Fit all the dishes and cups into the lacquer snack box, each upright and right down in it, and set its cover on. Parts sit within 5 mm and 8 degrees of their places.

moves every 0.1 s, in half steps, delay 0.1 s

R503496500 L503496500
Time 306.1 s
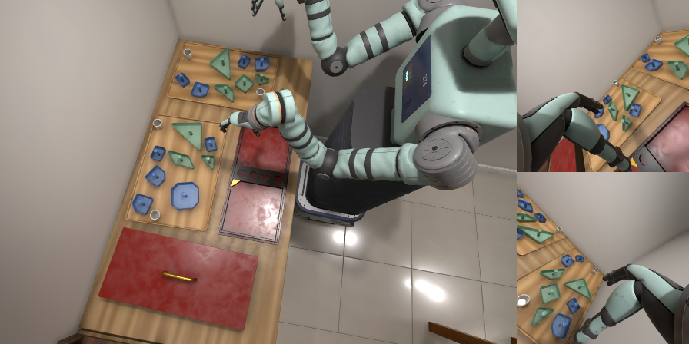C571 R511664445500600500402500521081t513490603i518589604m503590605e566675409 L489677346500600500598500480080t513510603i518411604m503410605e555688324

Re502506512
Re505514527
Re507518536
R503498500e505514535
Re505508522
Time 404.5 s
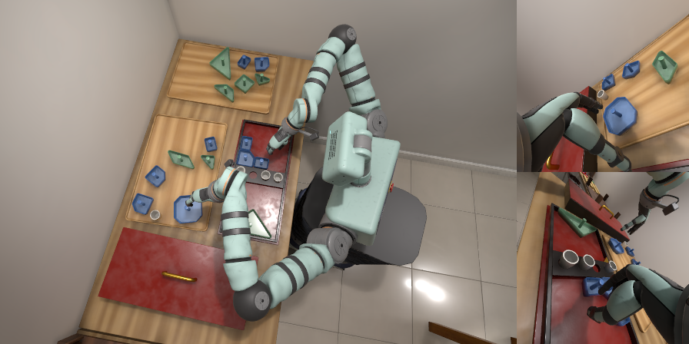C571 R518725356499600500413499450012t513521604i513556605m506536562e577673431 L459712302500600500598500518080t513510603i518411604m503410605e498672231

R492498606502518499500t500500501i500502500m500500501
R490498607502516499500
R489496608500516500500
R490496607501516502500
R492498606503516500500
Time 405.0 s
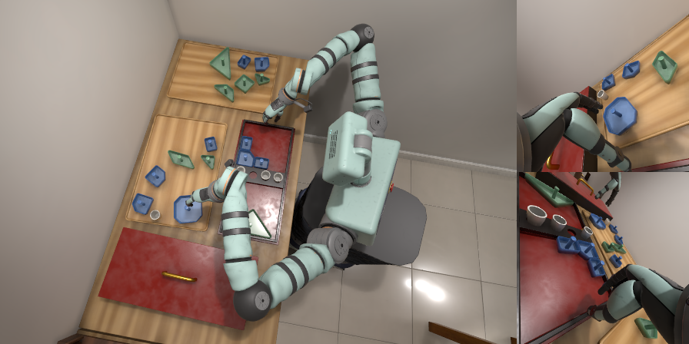C571 R515725389499600500406499465013t513521605i513557605m506536563e597681439 L459712302500600500598500518080t513510603i518411604m503410605e498672231

R490498607502518499500t500500499
R490496607502518499500
R490496607503516500500
R491498604501516502500e518504500
R491496604500518500500
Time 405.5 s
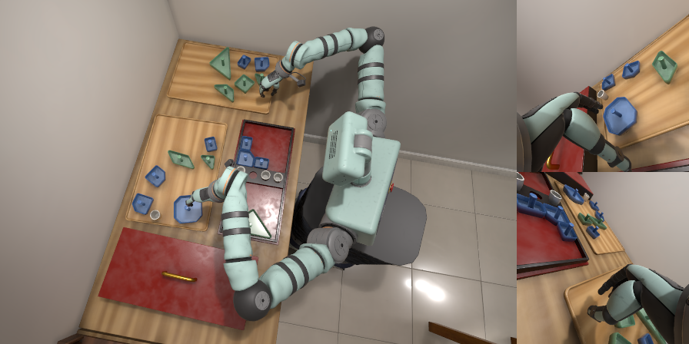C571 R513725416500600499402500479013t513521604i513557605m506536563e607685441 L459712302500600500598500518080t513510603i518411604m503410605e498672231

R490494607502518499500
R489496606503516500500
R491498604501516502500
R489498603503516500500
R490500597503516500500
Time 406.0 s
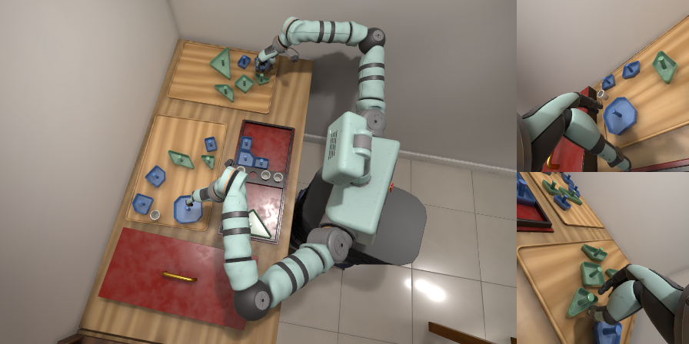C571 R509725449500600499400500496013t513521604i513557605m506536563e606687442 L460712302500600500598500518080t513510603i518411604m503410605e498672231

R491504583501514502500
R494506555501510502500
R496508527
hold
R500498497502502499500
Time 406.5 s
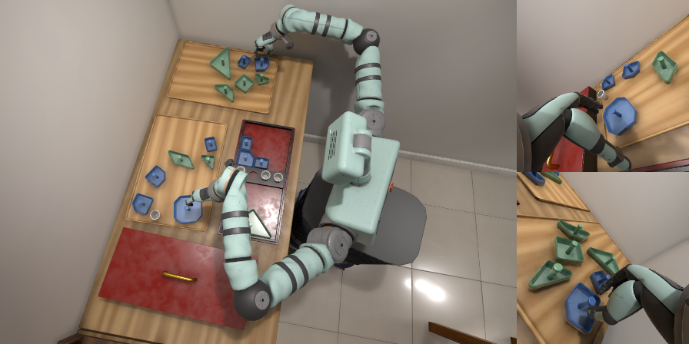C571 R508727460500600499400500502013t513521604i513557605m506536563e603688442 L460712302500600500598500518080t513510603i518411604m503410605e498672231

R500496497
hold
R500498497
R502506496
R501512494t500502500i500498500
R499518496m500500499
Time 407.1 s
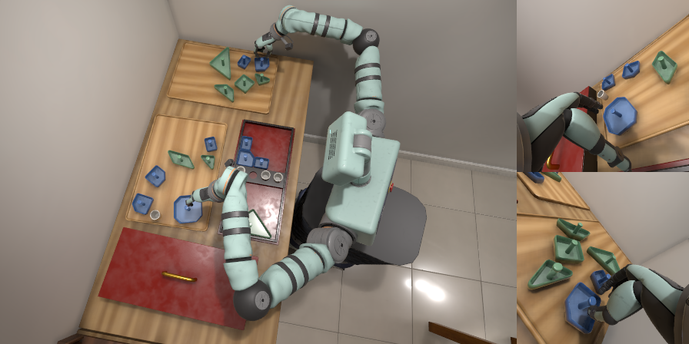C571 R508729460500600500400500503013t513521604i513557605m506536563e602689442 L460712302500600500598500518080t513510603i518411604m503410605e498672231

R500520497t500505499i500495499m500500498
R502516499t500503500i500496500m499500500
R502508499t500503500i500496500m500500501
R503502497t500502501
Rt499502500i500496500
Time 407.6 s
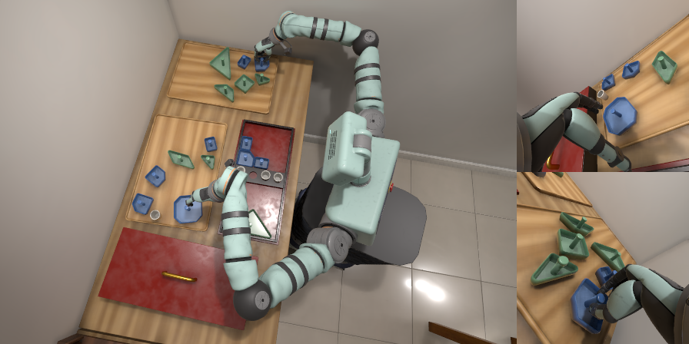C571 R508733460500600500400500503006t513525604i513552605m505536562e603690442 L460712302500600500598500518080t513510603i518411604m503410605e498672231

Rt499503500i500496500
R500496497t500504500i501496500
Rt500500501i500499500
Rt501503499i501496499m500500499
R502496496t501506498i501494498m500500497
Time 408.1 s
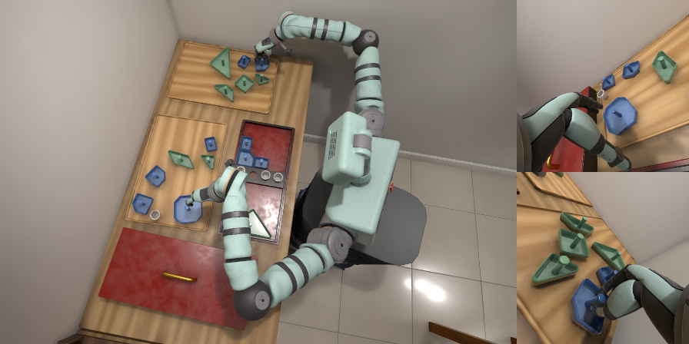C571 R508733459500600500400500503004t512527605i513550606m506536562e603690442 L460712302500600500598500518080t513510603i518411604m503410605e498672231

hold
Rt501507498i501493498m500500497
Rm500500497
hold
Rm500500497
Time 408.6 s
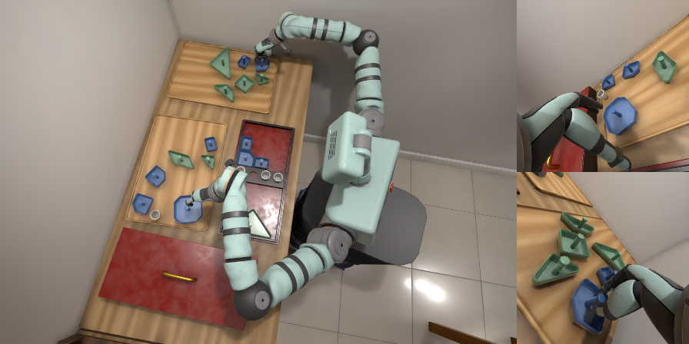C571 R508734459500600500400500503002t513528604i514548605m506536558e603690442 L460712302500600500598500518080t513510603i518411604m503410605e498672231

R500490497
R500480497
R502462493m500501498e492488496
R501440486e491482495
R499436467500502500500e492482494
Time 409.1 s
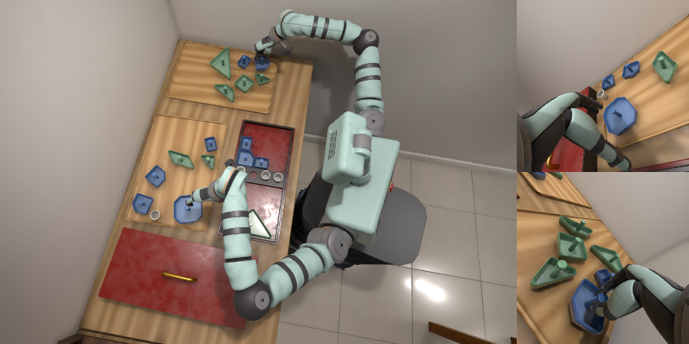C571 R508728459500600500400500503002t513528604i514548605m506537555e603687442 L459712302500600500598500518080t513510603i518411604m503410605e498672231

R494448443500506500500
R490466420500508500500
R489482405500508500500
R488494398500508500500
R488496398498508501500
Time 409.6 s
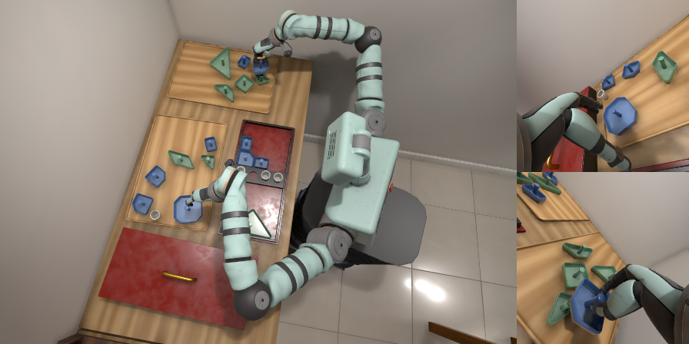C571 R505719436500600501400500510003t513528604i514548605m506537554e601684440 L460712302500600500598500518080t513510603i518411604m503410605e498672231

R488496398498508501500
R488496398499510498500
R489496397499510498500e453472484
R488496398498508501500
R489496400498508501500
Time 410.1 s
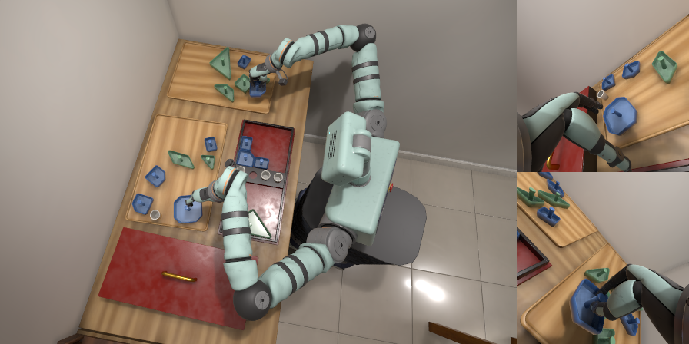C571 R501719411500600501402500518003t513528604i514548605m506537554e592677437 L459712302500600500598500518080t513510603i518411604m503410605e498672231

R489498400499510498500
R489498400500510500500
R489498402498508501500
R492508418498508501500e443474459
R495524441e453486469
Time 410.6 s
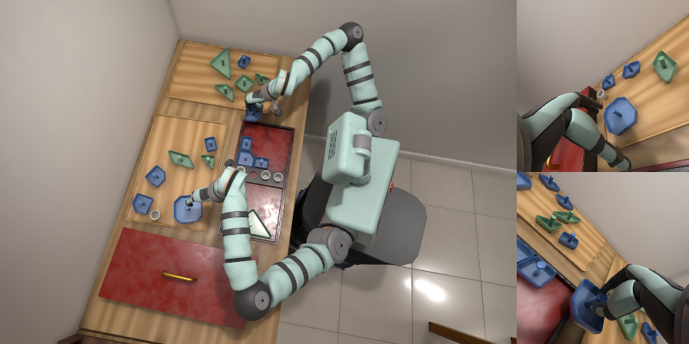C571 R498719384500600501403500526003t513528604i514548605m506537554e575669427 L459712301500600500598500518080t513510603i518411604m503410605e498672231

R499530464498502501500
R501524486
R502514499499500498500
hold
hold
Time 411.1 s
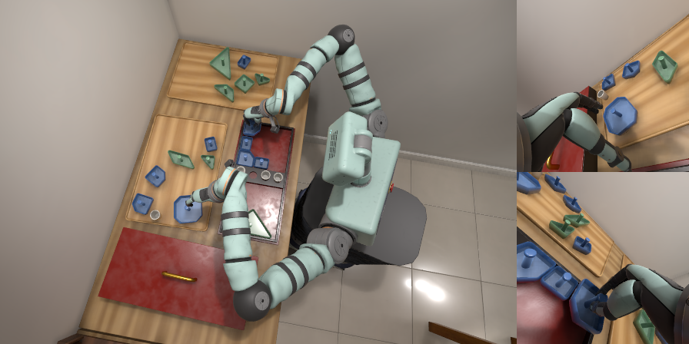C571 R497726378500600500404500528003t513528604i514548605m506537554e571669425 L459712302500600500598500518080t513510603i518411604m503410605e498672231

hold
hold
R503498500
R504498502
hold
hold
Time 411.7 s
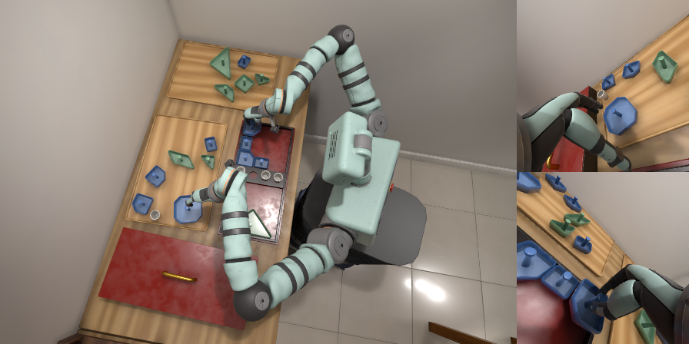C571 R497726378500600500404500528003t513528604i514548605m506537554e571670426 L459712301500600500598500518080t513510603i518411604m503410605e498672231

hold
R500500503501506504500
R499504506502510506500
R503510503501506504500
R503516500
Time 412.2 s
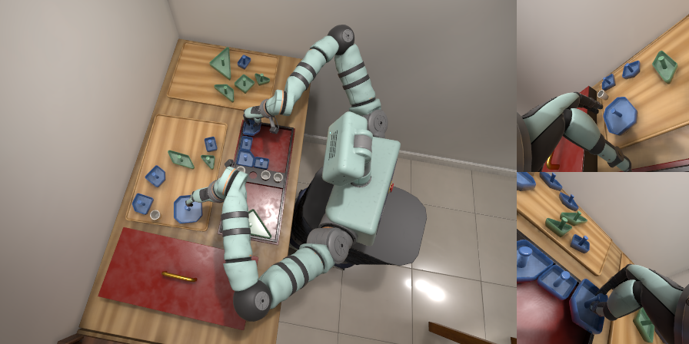C571 R497728379497600501405497532003t513528604i514548605m506537554e570670425 L459712301500600500598500518080t513510603i518411604m503410605e498672231

R503520500
R503520500
R502514499
R502508499
R503504500
